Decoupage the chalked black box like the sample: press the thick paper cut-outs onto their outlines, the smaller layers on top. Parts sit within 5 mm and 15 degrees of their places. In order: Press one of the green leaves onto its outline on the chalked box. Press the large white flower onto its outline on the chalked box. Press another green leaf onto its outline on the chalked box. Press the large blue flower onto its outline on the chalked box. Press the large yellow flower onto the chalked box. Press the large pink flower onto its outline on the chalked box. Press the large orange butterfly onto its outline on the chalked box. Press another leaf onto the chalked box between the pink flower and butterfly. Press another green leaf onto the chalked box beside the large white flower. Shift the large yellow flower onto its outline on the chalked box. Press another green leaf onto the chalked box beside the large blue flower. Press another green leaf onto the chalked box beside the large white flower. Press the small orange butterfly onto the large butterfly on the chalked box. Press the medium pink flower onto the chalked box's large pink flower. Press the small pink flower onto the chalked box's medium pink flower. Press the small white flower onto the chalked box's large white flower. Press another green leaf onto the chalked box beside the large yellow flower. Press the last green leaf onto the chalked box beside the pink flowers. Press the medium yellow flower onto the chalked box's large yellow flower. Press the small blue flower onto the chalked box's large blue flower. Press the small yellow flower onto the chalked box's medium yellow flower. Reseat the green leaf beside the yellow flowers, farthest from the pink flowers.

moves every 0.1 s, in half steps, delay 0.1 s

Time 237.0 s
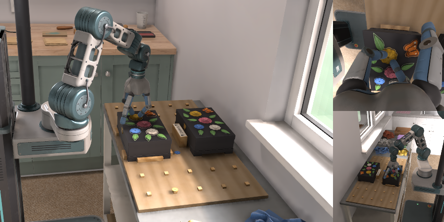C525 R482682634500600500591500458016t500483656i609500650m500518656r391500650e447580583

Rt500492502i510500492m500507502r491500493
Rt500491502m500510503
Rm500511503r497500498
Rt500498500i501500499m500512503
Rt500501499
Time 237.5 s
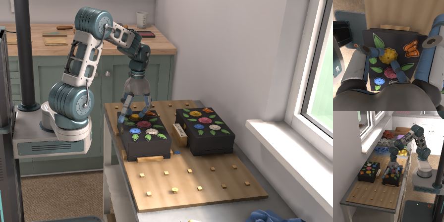C525 R482682634500600500591500458034t500472658i624500639m500525657r377500639e447580583

Rt500498500m500502500
Rt500497500m500499499
R500500500m500498499
R498494500t500497500
R494486503
R483484507500500502500t500500501
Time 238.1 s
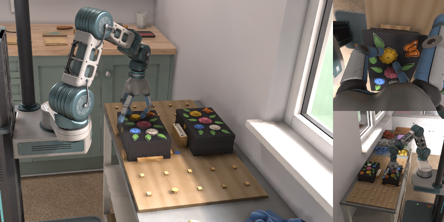C525 R482682634500600500591500458041t500470657i624500638m500530658r376500638e447580583

R473490511503500504500t500501500
R471498509503500504500
R477506506501500504500
R487510504e509498505
R496512503
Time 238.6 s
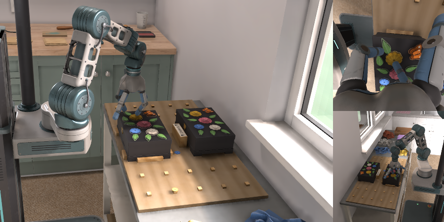C525 R476680636497600501590503457041t500470657i624500638m500530658r376500638e445579582

R500508502
hold
R500506500
R500506500
hold
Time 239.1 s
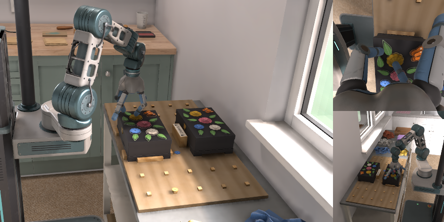C525 R476681636498600501590502457039t500470657i624500638m500529657r376500638e446579583

hold
R500486500502498502500m500501501
R502464500507494503500t500506500m500496501
R513436496521484505500t500501500m500498500
R527418491538472508500t500505498i499500501m500491497r502500502
R548416486556462507500t500505500i500500499m500494500r501500500
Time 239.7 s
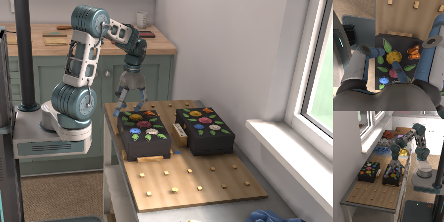C525 R476674637496600507593507463035t500474657i624500638m500527658r376500638e444577577

R570422482567454503500t500504500r500500499
R590438479574452496500t500502501i501500499m500498501r499500499
R601458475576454491500m500499500
R609482473573462488500t500505498i499500501m500492496r501500501
R613506473565470487500t500503500i500500501m500498500r500500501e644582464
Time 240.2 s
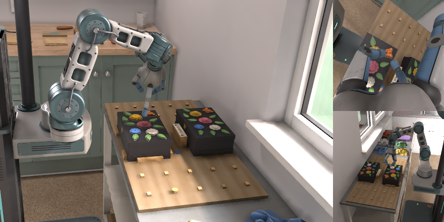C525 R495655633483580558599513510025t500477657i624500637m500521657r376500638e452580566

R602538477541482491500t500503499i498500502m500494498r502500501
R582568482520494497500t500506497i494500505m500490495r506500505
R552582493t500501500i499500500m500499500r499500500
R526584496t500504499i497500503m500495498r502500502
R510566496t500497502i503500497m500504503r497500497
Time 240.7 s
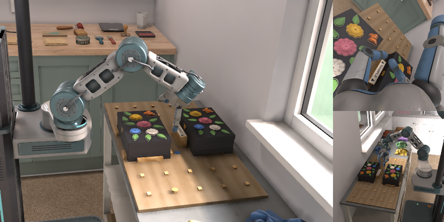C525 R518666629478559578596501527009t500484655i620500641m500512653r380500641e482598560

R504546499t500497502m500506503r498500498
R502528500i503500497m500507503
R500514500
hold
hold
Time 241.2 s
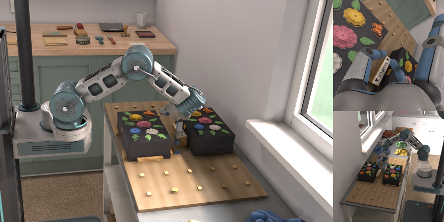C525 R519677628478559578596501527019t500481657i624500638m500518657r376500638e485603560

hold
R500516500
R498530500502500498500
R498530500
R500522498
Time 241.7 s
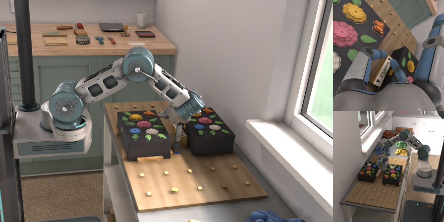C525 R519681628479559578596500526020t500481658i624500638m500519657r376500638e486605560

R503512491
R507504481
R510500466
R513500455
R514500449e503520469
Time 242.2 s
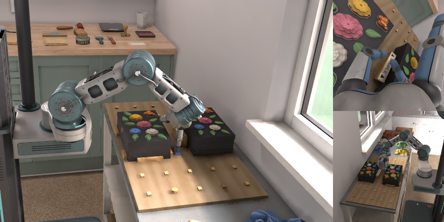C525 R521683623479559578596499526020t500481658i624500638m500519657r377500639e487607558

R513500447e505520469
R513500445
R516500449
R516500449
R514500451e514504477
